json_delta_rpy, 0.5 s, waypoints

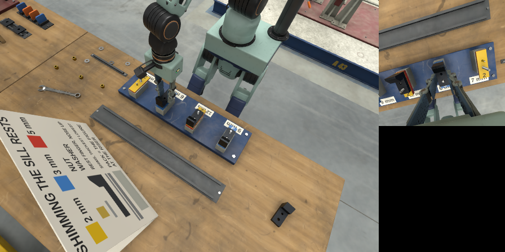R 410 -77 95, 0 0 -100, 0 -100 0, 29. Base. Camera 752 194 689, -43 -20 -88, -55 83 8

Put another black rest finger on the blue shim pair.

{"arm": {"position": {"x": 0.3, "y": -0.2, "z": -10.3}, "rotation": {"roll": 0.0, "pitch": -0.3, "yaw": 0.0}, "grip": 0.16}, "base": {"forward": -0.3, "left": -0.3, "turn_left": 0.0}}
